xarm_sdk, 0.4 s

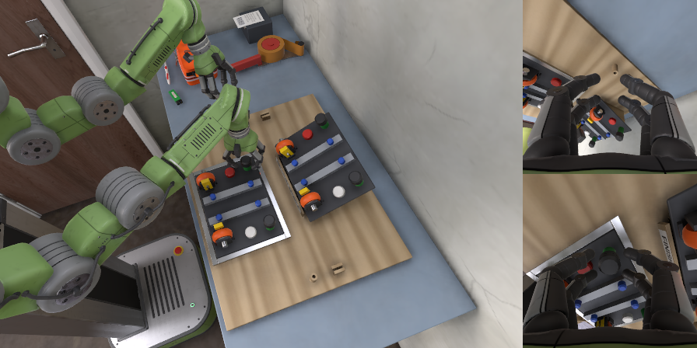R 549 86 72, 0 0 -100, 86 -51 0, 40, tips 18 -29 147, 18 28 146, -18 27 147, -18 -28 146. L 566 291 167, 19 -24 -95, 79 61 0, 27, tips 18 22 147, 18 -22 147, -18 -22 146, -18 21 147. Base. Camera 470 -411 856, 12 48 -87, 93 -37 -8
right.set_servo_cartesian([548.6, 86.2, 71.5, -179.9, 0.3, 59.4])
right.set_gripper_position(272)
right.move_thumb(18.1, -28.5, 146.6)
right.move_index(18.4, 27.8, 146.4)
right.move_middle(-18.4, 27.3, 146.6)
right.move_ring(-18.4, -28.4, 146.4)
left.set_servo_cartesian([565.9, 291.4, 166.9, -180.0, 17.9, 127.9])
left.set_gripper_position(185)
left.move_thumb(18.3, 21.8, 147.0)
left.move_index(18.4, -21.7, 146.8)
left.move_middle(-18.4, -21.9, 146.5)
left.move_ring(-18.4, 21.5, 146.6)
base.move(0.0, 0.0, 0.0)

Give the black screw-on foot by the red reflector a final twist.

right.set_servo_cartesian([548.6, 69.2, 109.4, -181.1, 0.4, 67.9])
right.set_gripper_position(419)
right.move_thumb(18.1, -40.4, 146.4)
right.move_index(18.4, 41.0, 146.4)
right.move_middle(-18.4, 40.2, 146.5)
right.move_ring(-18.4, -40.6, 146.4)
left.set_servo_cartesian([566.0, 291.6, 166.8, -179.9, 17.9, 127.9])
left.set_gripper_position(186)
left.move_thumb(18.2, 22.0, 146.9)
left.move_index(18.4, -22.0, 146.9)
left.move_middle(-18.4, -22.1, 146.4)
left.move_ring(-18.4, 22.0, 146.7)
base.move(0.0, -0.1, 0.0)
